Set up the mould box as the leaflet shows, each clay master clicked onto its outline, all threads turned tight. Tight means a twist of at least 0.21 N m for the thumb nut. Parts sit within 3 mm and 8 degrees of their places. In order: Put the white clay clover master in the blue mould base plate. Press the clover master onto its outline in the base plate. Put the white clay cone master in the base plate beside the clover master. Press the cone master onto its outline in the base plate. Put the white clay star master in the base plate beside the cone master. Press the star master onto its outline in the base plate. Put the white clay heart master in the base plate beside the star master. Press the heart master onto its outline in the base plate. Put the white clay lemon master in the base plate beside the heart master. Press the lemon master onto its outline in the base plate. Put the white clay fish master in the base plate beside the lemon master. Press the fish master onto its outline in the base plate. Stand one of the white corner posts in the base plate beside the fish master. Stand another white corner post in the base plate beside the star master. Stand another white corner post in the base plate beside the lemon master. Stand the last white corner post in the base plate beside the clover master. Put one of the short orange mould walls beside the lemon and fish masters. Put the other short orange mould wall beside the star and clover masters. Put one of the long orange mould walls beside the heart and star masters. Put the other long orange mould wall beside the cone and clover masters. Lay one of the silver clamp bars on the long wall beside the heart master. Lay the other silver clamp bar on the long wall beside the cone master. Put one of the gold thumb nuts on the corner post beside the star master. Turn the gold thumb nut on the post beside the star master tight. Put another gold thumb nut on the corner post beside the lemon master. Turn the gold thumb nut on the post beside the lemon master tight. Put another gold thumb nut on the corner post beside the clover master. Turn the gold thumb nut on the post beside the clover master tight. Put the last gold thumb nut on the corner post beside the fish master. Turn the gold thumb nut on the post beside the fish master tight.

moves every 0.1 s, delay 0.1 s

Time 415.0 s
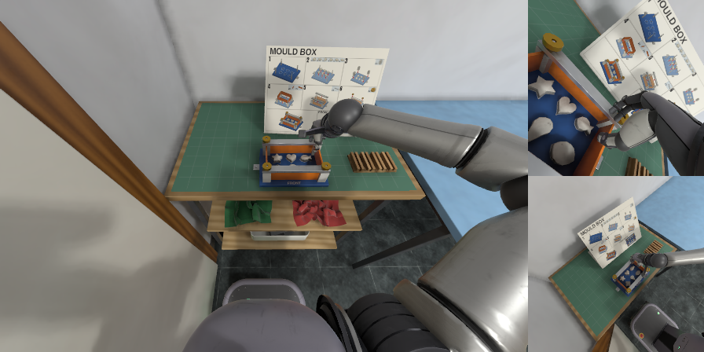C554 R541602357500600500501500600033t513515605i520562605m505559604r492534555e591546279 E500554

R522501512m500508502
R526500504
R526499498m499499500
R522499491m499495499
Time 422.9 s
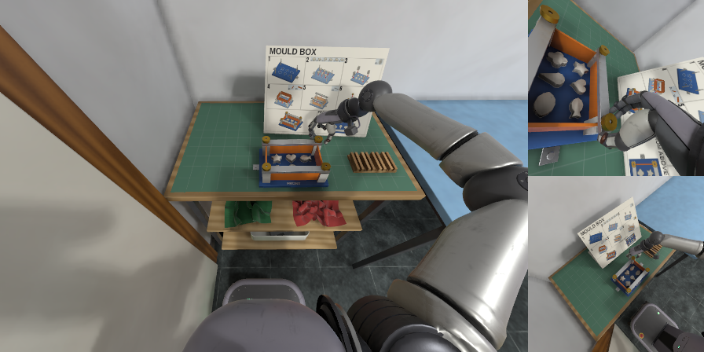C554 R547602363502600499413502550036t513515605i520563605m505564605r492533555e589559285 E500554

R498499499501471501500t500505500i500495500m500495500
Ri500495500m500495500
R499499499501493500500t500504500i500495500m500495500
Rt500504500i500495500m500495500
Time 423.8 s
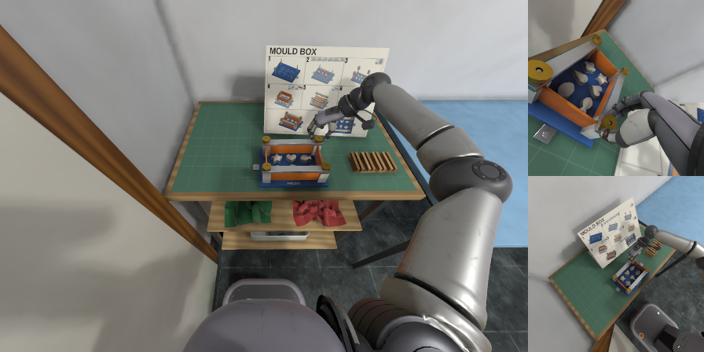C554 R547603363500600500402500518020t513523604i520555605m505556605r492534554e585561290 E500554

Rt504534484m499483492r500500497
Rt504534483i497481493m500482492
Rt502527489i496485495m501487495r500500498
R498500499t502524491i496487496m501489496r500500498
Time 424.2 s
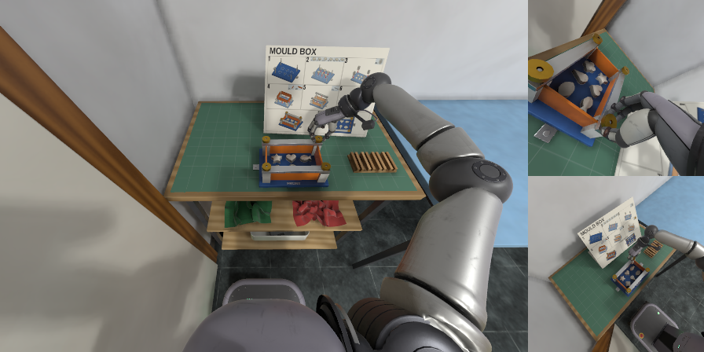C554 R547603363500600500402500518018t513524604i522555605m504554605r492534552e585561289 E500554

R498500499500502500500r500500498
R499501499500510500500i497486495m500488495r500500498
R499500499500522500500t503528488i497484494m500486494r500501498
R499500499500538499500t504532486i497483494m500485493r500501498
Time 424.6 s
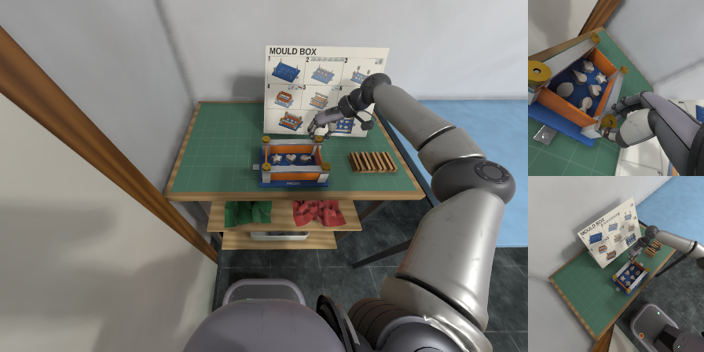C554 R547603363500600500404500527018t512524604i521555605m505554605r492534549e587560288 E500554

R499500499500552499500t504534483i497481493m500483492e525489471
R499500499500561500500t504532486i497482494m500485493r500501499
R499500499501564501500t505534483i496481493m500483492r500501499
R499500499501564501500m499483492
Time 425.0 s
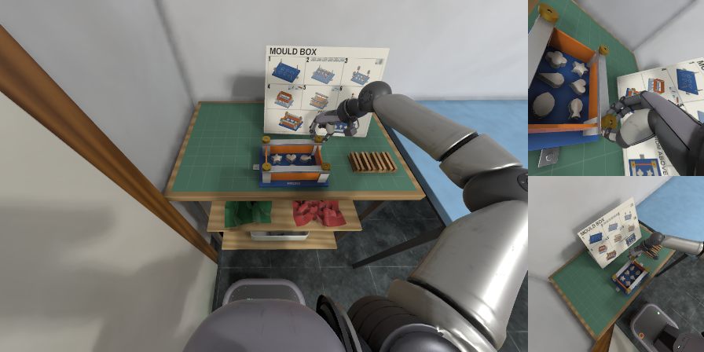C554 R547603363502600499436502576018t511524604i522554605m505555605r492535548e593556280 E500554

R499501499501564501500r500501499e495473494
R499501499501565501500
R499500500502567500500
R499500500502568500500e469477520
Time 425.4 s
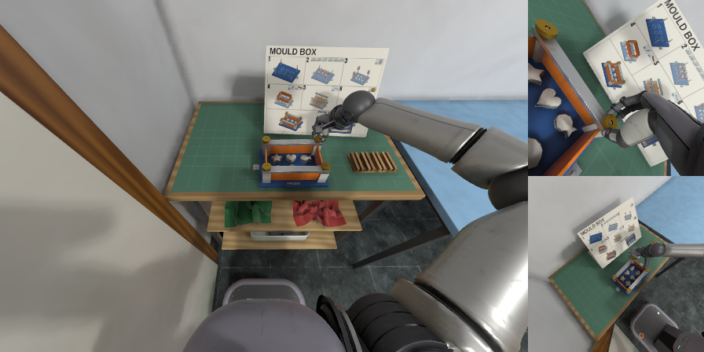C554 R547603363500600498499502600017t511525604i522554605m504555605r492536547e590547279 E500554

R500500501502569499500
R500500500501569499500
R500500500501570499500e451491533
R500500500500570498500t508533483i495481492
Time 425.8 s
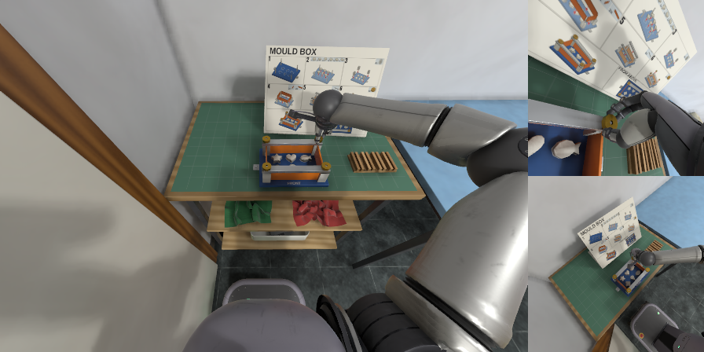C554 R547603363499600500567501575017t510524604i522554605m504554605r492536547e578541288 E500554

R500500500500569499500
R500500499500559499500e455510528
R500500499500547499500t509535483
R499500498499532499500
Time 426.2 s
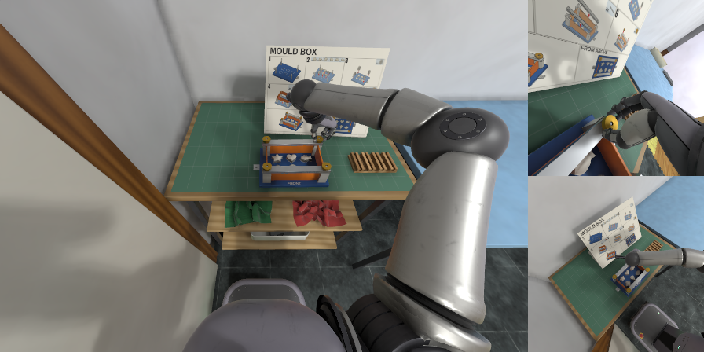C554 R547603363500600500598500518018t508523604i519554605m504553605r492536547e564543296 E500554

R499500499500520500500
Rt513535483m500485493
R499499499500505500500
hold
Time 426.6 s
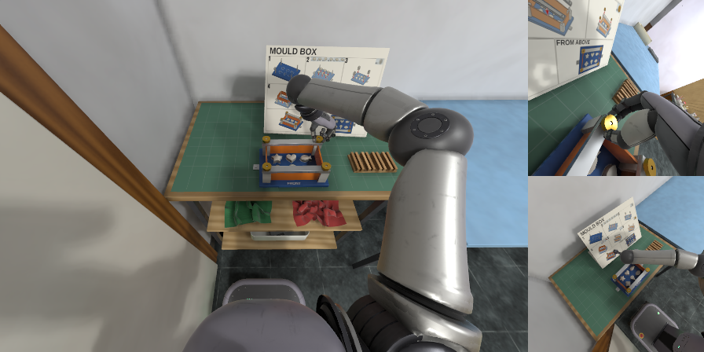C554 R547603363500600500600500501017t507524604i519554605m504553605r492536547e560544298 E500554

hold
hold
Rt509523492i499488496m501491496
Rt502504499i500498499m500498499
Rt500499500i500501500m500501500
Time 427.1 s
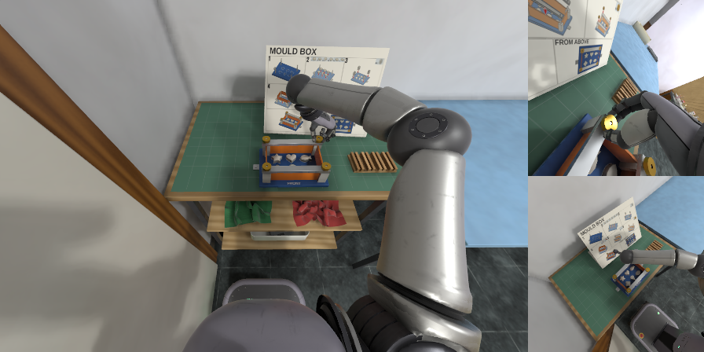C554 R547603363500600500600500500018t507523604i519554605m504554605r492536547e560544298 E500554

Rt500498500i499503500m499502500
Rt501497500i499503500m499503500
Rt502493500i500506500m500506500r500499501
Rt504489500i501510500m501511500r500499504
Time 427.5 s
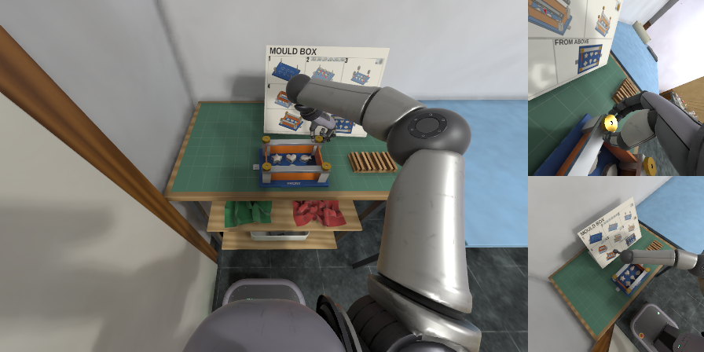C554 R547603363500600500600500500026t508520604i518558605m503557605r492536547e560544298 E500554

Rt504492500i501507500m501508500r500498506
Rt503496500m501505500r500499506
Rr500499505
Rt501501501
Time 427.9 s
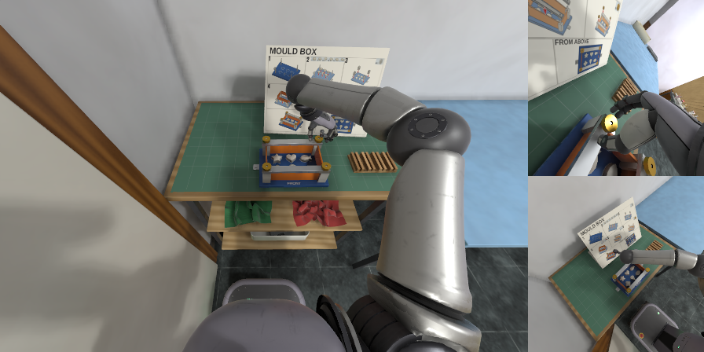C554 R547603363500600500600500500041t511512604i519565605m505565605r492534553e560544298 E500554

Rt501501501
R499494499r500500501
R499484499
R503471499t501493500i501507500m501507500
R513459499t501485500i501516500m501515500
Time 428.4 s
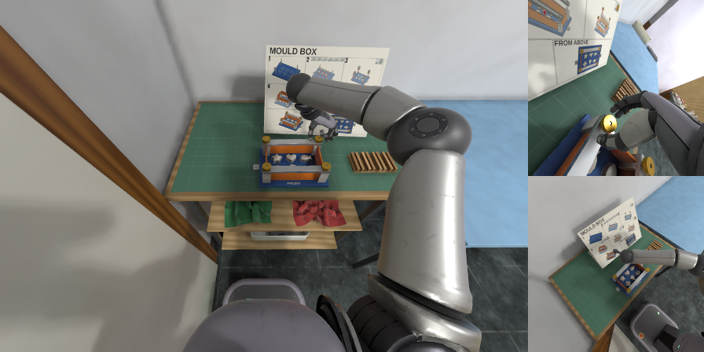C554 R547600363500600500600500500040t512513605i519565605m505566605r492534555e560543297 E500554

R528456499t500478498i500522499m500523500
R545462500t500482498i500517499m500518500
R556472500i500510499
R557480500
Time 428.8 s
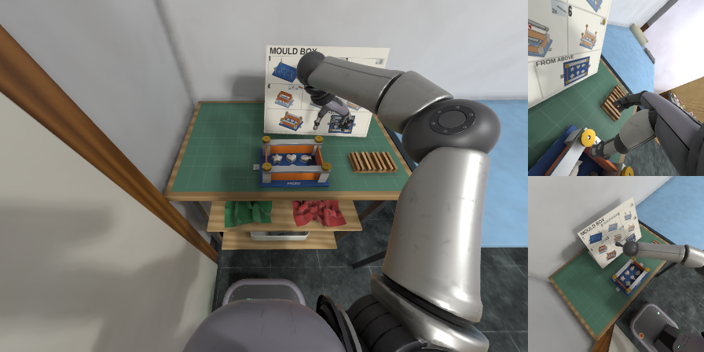C554 R556588364500600500600500500081t512492603i520588605m505588605r492534555e564538293 E500554

R550485499
R538489499
R526493499
hold
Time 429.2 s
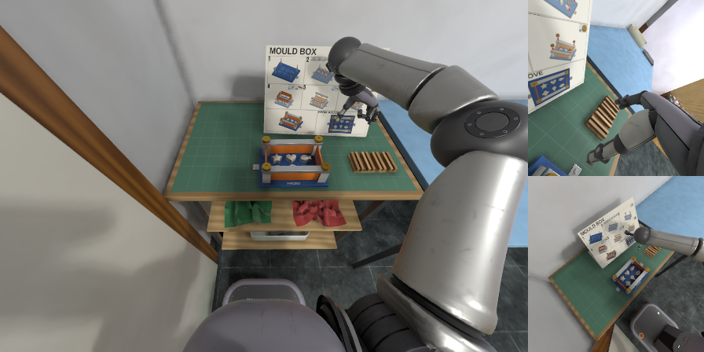C554 R572584364500600500600500500081t513490603i520588605m505589605r492534555e570537290 E500554

hold
R502498499
hold
hold
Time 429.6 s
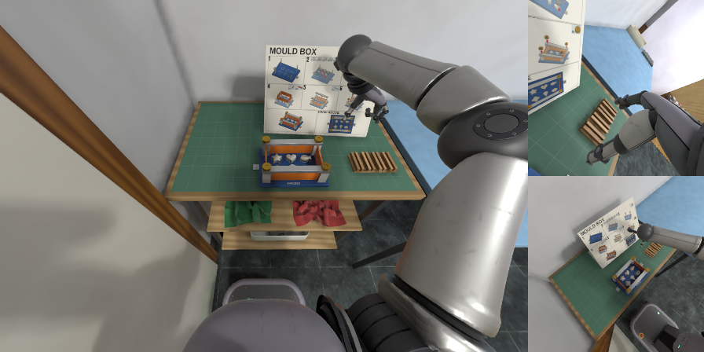C554 R574583364500600500600500500081t513490603i520588605m505589605r492534555e570537290 E500554

hold
hold
hold
hold
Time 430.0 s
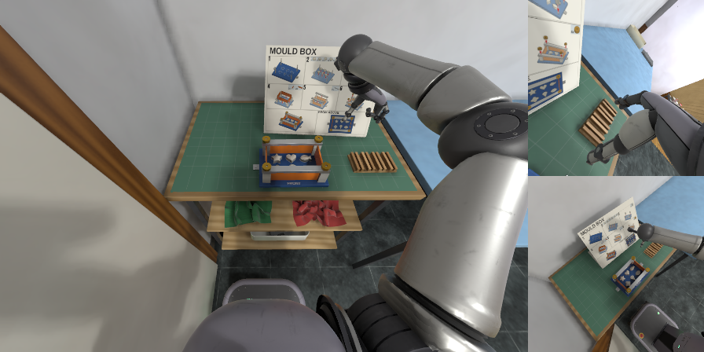C554 R575583364500600500600500500081t513490603i520588605m505589605r492534555e570537290 E500554

hold
hold
hold
hold
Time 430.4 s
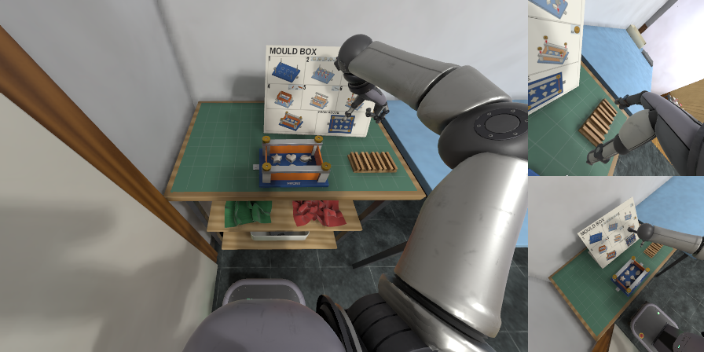C554 R575583364500600500600500500081t513490603i520588605m505589605r492534555e570537290 E500554

hold
hold
hold
hold
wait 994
done
